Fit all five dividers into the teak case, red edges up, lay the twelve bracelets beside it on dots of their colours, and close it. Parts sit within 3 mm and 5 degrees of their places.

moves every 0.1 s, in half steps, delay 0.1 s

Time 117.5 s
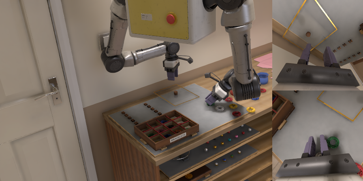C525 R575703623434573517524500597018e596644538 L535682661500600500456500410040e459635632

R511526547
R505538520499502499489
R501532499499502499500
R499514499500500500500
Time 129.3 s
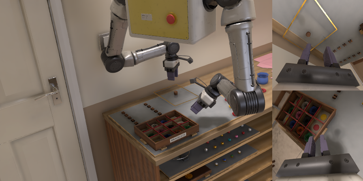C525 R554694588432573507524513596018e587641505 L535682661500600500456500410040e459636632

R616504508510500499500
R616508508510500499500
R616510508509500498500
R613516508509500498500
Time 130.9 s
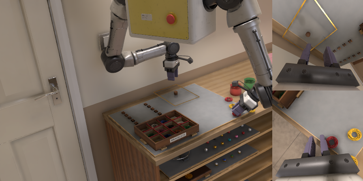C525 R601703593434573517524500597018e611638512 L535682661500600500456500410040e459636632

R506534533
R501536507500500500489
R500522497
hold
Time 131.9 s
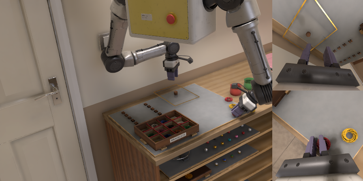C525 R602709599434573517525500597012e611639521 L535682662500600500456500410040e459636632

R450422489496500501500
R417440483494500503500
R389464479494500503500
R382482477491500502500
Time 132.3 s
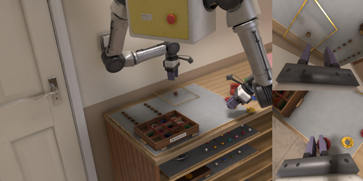C525 R593696597434574515525502597012e609639513 L535682662500600500456500410040e459636632

R382496477491500502500
R385502478491498502500
R385504478493500501500
R385502478493500501500
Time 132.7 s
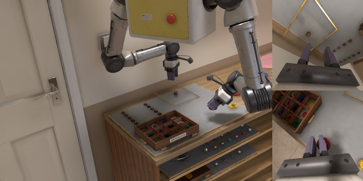C525 R569694593433574511524508597012e597640508 L535682661500600500456500410040e459636632

R384502476491500502500
R385502478493500504500
R385504478493500504500
R385504475493500501500e438498494
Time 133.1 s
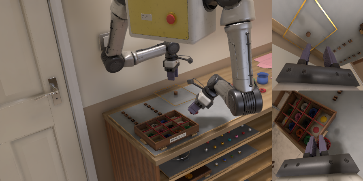C525 R545695588432573507524514596012e584641506 L535682662500600500456500410040e459636632

R386504476493500501500e439496496
R385502478491500502500
R385502478491500502500
R384502476491500502500
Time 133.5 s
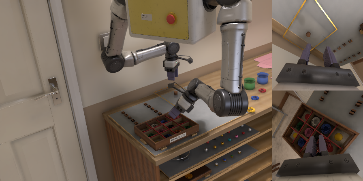C525 R522695583431572503524519595012e571640505 L535682661500600500456500410040e459636632

R386502476493500504500
R391502478494500503500
R405502481494500503500
R423502484494500503500
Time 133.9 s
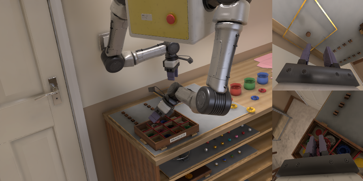C525 R498696579430571499524525594012e556638506 L535682661500600500456500410040e459636632

R457500491
hold
hold
hold
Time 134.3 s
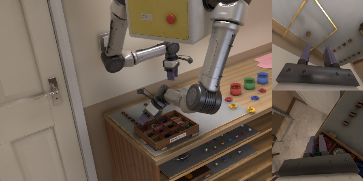C525 R487696576429570497523528593012e550636507 L535682661500600500456500410040e459636632

R501522501
R501542501
R501544501500502500500e509508519
R501532501500502500510
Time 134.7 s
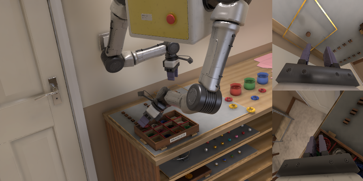C525 R488700576429570497523528593012e550637508 L535682661500600500456500410040e459636632

R500518500500500500506
hold
hold
hold
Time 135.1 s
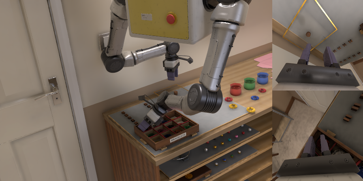C525 R487705577429570497524528593022e551637511 L535682662500600500456500410040e459635632

hold
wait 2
R503466500
R511434503501500499500
R543434512503500497500
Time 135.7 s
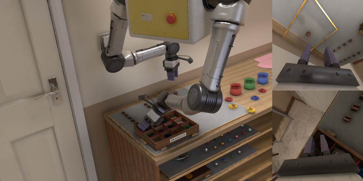C525 R488702577429570497524528593018e551637509 L535682662500600500456500410040e459635632

R578458524506500497500
R603484530506500497500
R608496532506498497500e568520506
R609502533506498497500e570518512
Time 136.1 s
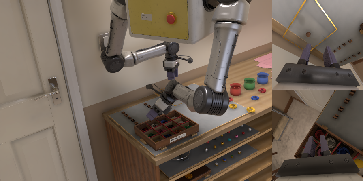C525 R501693581430571500524524594018e557638505 L535682662500600500456500410040e459635632

R607502535509500498500e567514512
R606504533509500498500
R606504530507500499500
R608502532507500499500
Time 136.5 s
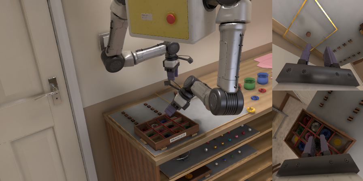C525 R523693587431573503524519595018e571641508 L535682662500600500456500410040e459635632

R606502533507500499500
R605504532506500497500
R606504533507500496500
R608504532509500498500
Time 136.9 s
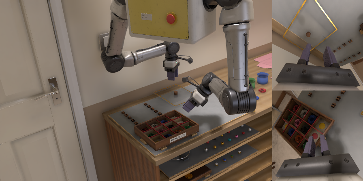C525 R545694594432573507524514596018e583642511 L535682661500600500456500410040e459635632

R608502532507500499500
R606502530507500499500
R606504533507500499500
R605508532507500499500
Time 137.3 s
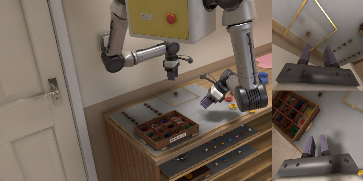C525 R568694601433573511524508597018e595642516 L535682661500600500456500410040e459635632

R605510532507500499500
R603514530506500497500
R599520529506500497500
R578532524506500497500
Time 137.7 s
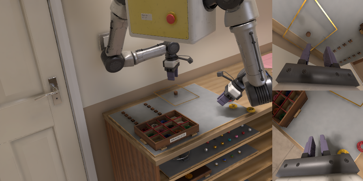C525 R589696607433573514524503597018e606641523 L535682661500600500456500410040e459635632

R552538515504500499500
R524528508
hold
hold
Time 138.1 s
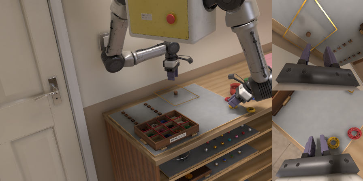C525 R601702611434573516524500597018e611640530 L535682662500600500456500410040e459635632

hold
hold
hold
R508506530
R516514556
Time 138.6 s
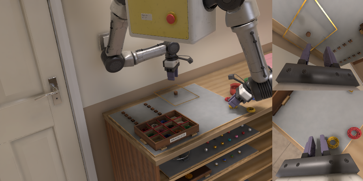C525 R601702611434573516524500597018e611640530 L535682662500600500456500410040e459635632

R513528553
R503540521500502500489
R499532499500502500500
R500512497
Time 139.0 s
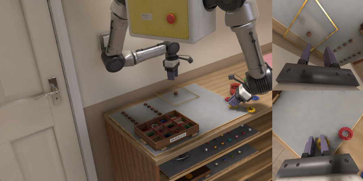C525 R604708619434573517525500597018e611639541 L535682662500600500456500410040e459635632

hold
hold
hold
R500500500500498500500
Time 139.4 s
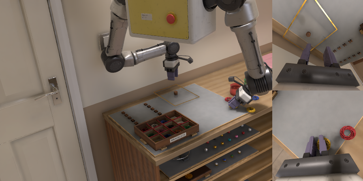C525 R604709619434573517525500597013e611639542 L535682661500600500456500410040e459635632

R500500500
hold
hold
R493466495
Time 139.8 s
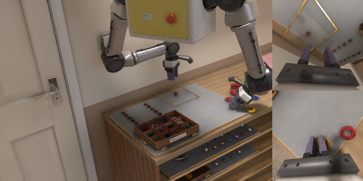C525 R604709619434573517524500597013e611639542 L535682662500600500456500410040e459635632

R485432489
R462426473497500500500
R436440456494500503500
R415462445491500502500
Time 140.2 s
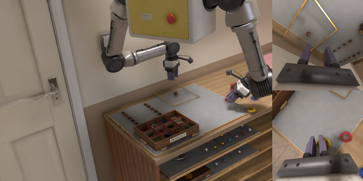C525 R599698616434574516524501597013e610640534 L535682662500600500456500410040e459635632

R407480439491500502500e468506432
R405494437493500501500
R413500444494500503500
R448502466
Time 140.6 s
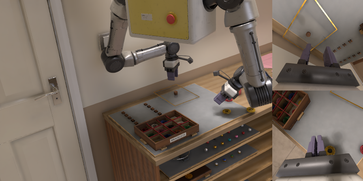C525 R580694603434574512525506597005e604641520 L535682661500600500456500410040e459635632

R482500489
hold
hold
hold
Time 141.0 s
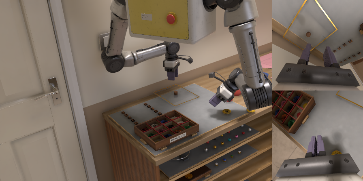C525 R576694601433573511525507597005e600641516 L535682662500600500456500410040e459635632

R530518497504500499513
R560536497509500498500
R573544494510500499500
R561538496510500499500
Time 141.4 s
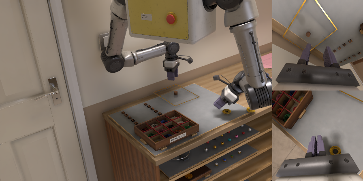C525 R583698600434574514524504597005e603641516 L535682661500600500456500410040e459635632

R536524497
hold
hold
hold
